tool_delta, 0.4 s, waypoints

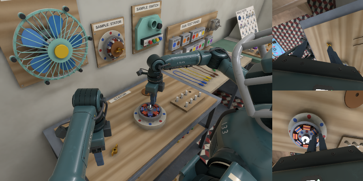R 78 551 664, 0 100 0, 43 0 91, 10. L -123 484 337, 0 100 0, -21 0 98, 70. Base. Camera 642, -1 59 81, 100 1 0

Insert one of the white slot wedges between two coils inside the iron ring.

R500501505500500500490 L500500500 B500500500
